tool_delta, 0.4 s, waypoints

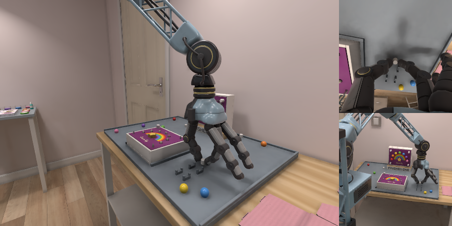R 100 231 439, 2 100 -3, 69 -4 -72, 11, tips 0 -19 176, 30 116 163, 0 16 178, -30 117 164. Camera 280, 0 22 98, 100 1 0

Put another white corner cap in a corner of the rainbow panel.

R471455456500501469489t500503499i500494505m500496499r500497502
